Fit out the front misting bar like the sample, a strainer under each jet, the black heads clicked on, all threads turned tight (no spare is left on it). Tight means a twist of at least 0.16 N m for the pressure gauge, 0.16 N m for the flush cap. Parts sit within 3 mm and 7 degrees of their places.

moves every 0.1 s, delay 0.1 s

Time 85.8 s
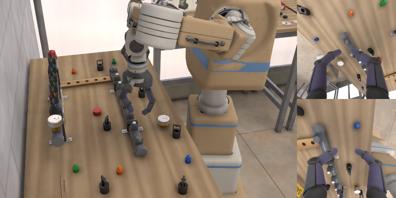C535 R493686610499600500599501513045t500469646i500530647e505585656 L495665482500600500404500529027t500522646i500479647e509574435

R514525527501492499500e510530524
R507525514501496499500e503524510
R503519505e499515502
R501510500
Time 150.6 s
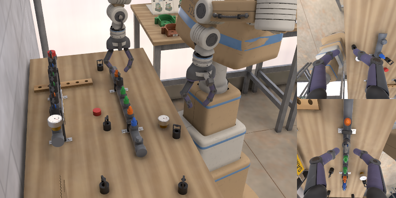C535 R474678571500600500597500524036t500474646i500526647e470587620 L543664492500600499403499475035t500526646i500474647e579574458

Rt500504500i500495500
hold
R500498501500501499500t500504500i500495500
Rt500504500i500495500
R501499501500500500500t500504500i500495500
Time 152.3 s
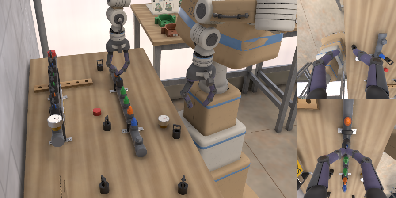C535 R474681571500600500597500524000t500491646i500504645e470589620 L544664492499600499403499475035t500526646i500474647e579574458

R502515503t500508496i500492496e500507497
R501512502t500505497i500493497
hold
R499505501i500493499
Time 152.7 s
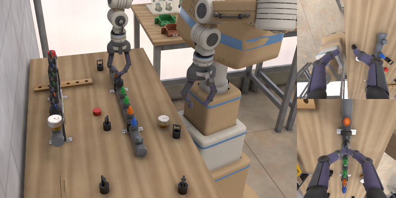C535 R475682571500600500597500524000t500492645i500504644e470589619 L544664492499600499403499475035t500526646i500474647e579574458

R499500502
R500499502
R500500502500501500500t500504499
Rt500505498i500491496
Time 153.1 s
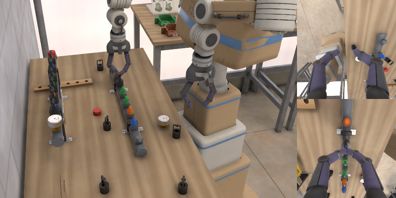C535 R475682571501600500597499524000t500492645i500505645e470589620 L543665492500600499403500475035t500526646i500474647e579574458

Rt500506498i500489496
hold
R500499501t500498500i500499499
R500498501t500482501i500518501
R500498501t500471501i500531501
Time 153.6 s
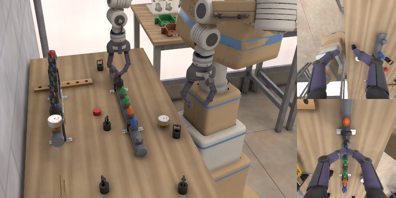C535 R475682571501600500597499523000t500491645i500505646e470589620 L543664492500600499403499475035t500526646i500474647e579574458

R500497502t500474500i500531501
R499493506500503500500
R496490512500507500500
R490492524500517500500t500498500
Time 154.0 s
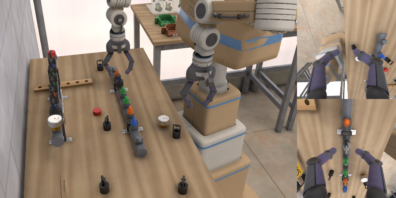C535 R474680572501600500598499520056t500463646i500535647e469587622 L543664492500600499403499475035t500526646i500474647e579574458

R484496535500526500500e493494531
R480499541500531500500e493495537
R479499544500533500500e494499540
R479499545500533500500
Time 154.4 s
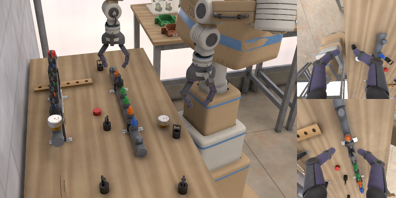C535 R466679587501600500598499481059t500462646i500537647e466586639 L543664492500600499403499475035t500526646i500474647e579574458

R479499545500533500500
R479499544501533500500
R479499544501533500500
R479500544500534500500
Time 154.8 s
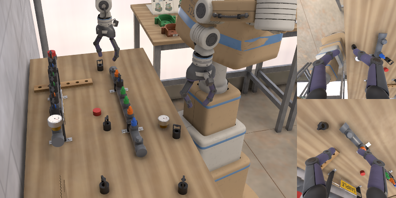C535 R457679606501600500577499436059t500462646i500537647e467588657 L543664492500600499403499475035t500526646i500474647e579574458

R479504543500533500500
R483516536501527500500e504509521
R488527527501520500500
R493527515500512501500
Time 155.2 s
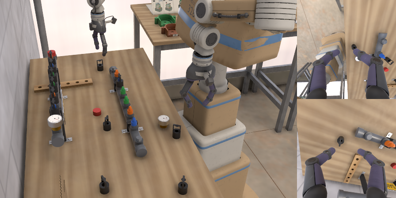C535 R448684623501600499541499409059t500462646i500537647e469593668 L543664492500600499403499475035t500526646i500474647e579574458

R498521505
R501510501
hold
hold
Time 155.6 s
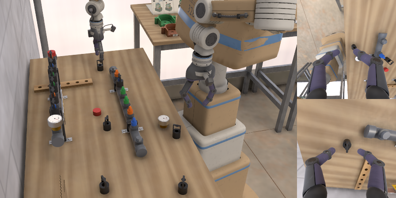C535 R447692626500600499535499406059t500462646i500537647e469596669 L543664492500600499403499475035t500526646i500474647e579574458

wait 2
L501499500
R501499499
R502498498
R502498499
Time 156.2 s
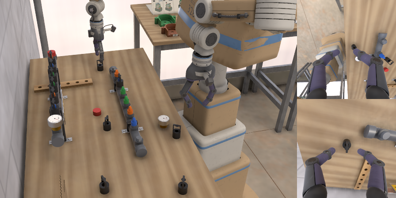C535 R447692625500600499535499406059t500462646i500537647e468596668 L543664492500600499403499475035t500526646i500474647e579574458

hold
hold
R501506501501500500500t500505500i500495500
R501513501
R501517500t500505500i500495500
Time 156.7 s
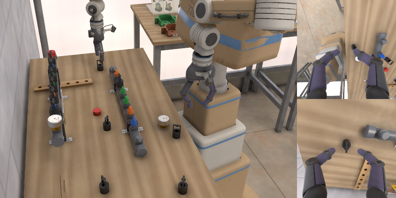C535 R447693626500600500535500406055t500464646i500536647e468598667 L543664492500600499403499475035t500526646i500474647e579574458

R501518500t500505500i500495500
R502516500t500505500i500495500
R502513500t500505500i500495500
R501507500t500505500i500495500
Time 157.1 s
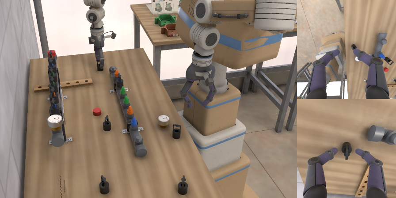C535 R447701626500600500535500406043t500470646i500530647e467602666 L543664492500600499403499475035t500526646i500474647e579574458

Rt500505500i500495500
Rt500505500i500495500
Rt500505500i500495500
Rt500505500i500495500
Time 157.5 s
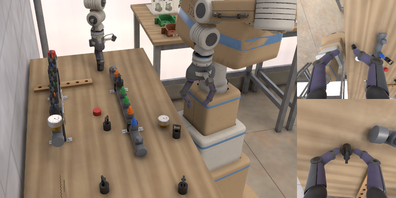C535 R447703626500600500535500406032t500476646i500525647e467602665 L543664492500600499403499475035t500526646i500474647e579574458

Rt500505500i500495500
Rt500501500i500499500
R501497500t500506498i500490497
R501488500t500512495i500481493
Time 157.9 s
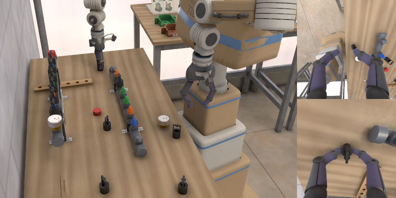C535 R447703625500600500535500406027t500479646i500522647e467602666 L543664492500600499403499475035t500526646i500474647e579574458

R502477500500499500500t500516493i500475489
R503463498500497500500i500477490
R505453494501493500500t500516494i500476490
R511456484501482500500
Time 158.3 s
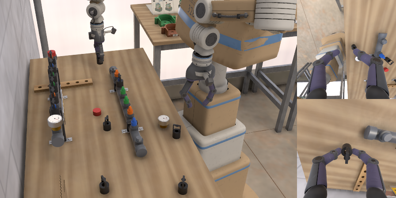C535 R448688624500600500540500408024t500480645i500521646e468595668 L543664492500600499403499475035t500526646i500474647e579574458

R517467474500471500500e498476482
R520480469500466499500e497477473
R521491468501465499500
R522497468501464500500
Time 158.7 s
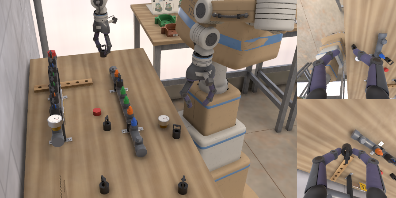C535 R455679612500600501578500437024t500480645i500521646e467586659 L543664492500600499403500475035t500526646i500474647e579575458

R521498469500464500500
R521499469499464500500
R521499469499465499500
R520499470500466499500
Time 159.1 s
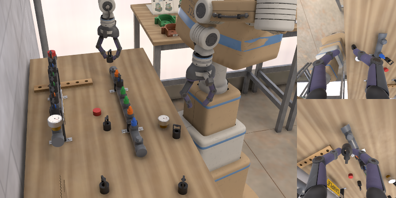C535 R464679598500600500599500486024t500480645i500521646e466585646 L543664492500600499403499475035t500526646i500474647e579574458

R518499472500469500500
R514499479499477500500e503495476
R510498488499485500500e503495485
R505498495499492500500e502499491
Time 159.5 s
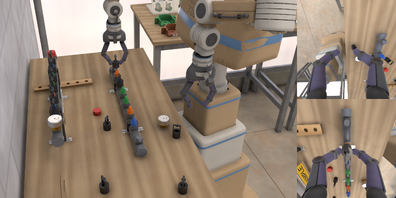C535 R470679588500600500598500522024t500480645i500521646e467583636 L543664492500600499403499475035t500526646i500474647e579574458

Re500502498
hold
hold
R501499501
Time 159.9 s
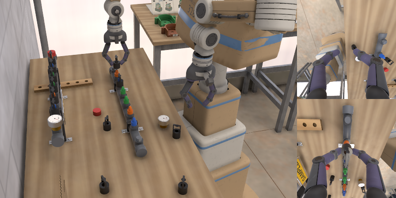C535 R470679588500600500597500524024t500480645i500521646e467583636 L543664492500600499403499475035t500526646i500474647e579574458

hold
R501499502
hold
R501499502
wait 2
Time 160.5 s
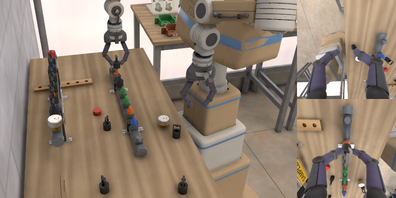C535 R470679588500600500597500524024t500480645i500521646e467583636 L543664492500600499403499475035t500526646i500474647e579574458

R501506500501498500500
R501512499501497500500
R500513499500498500500
R500512500
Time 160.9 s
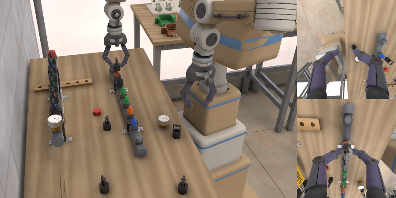C535 R470683588500600501596500527024t500480645i500521646e467586634 L543664492500600499403499475035t500526646i500474647e579574458

R501512502
R501510502
R501509502
R501508501
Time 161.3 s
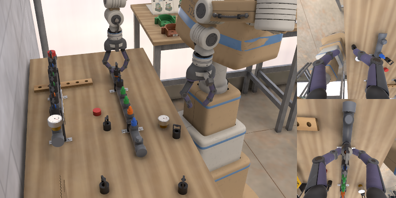C535 R470688588500600501596500527024t500480645i500521646e466590633 L543664492500600499403499475035t500526646i500474647e579574458

hold
hold
R501500501
hold
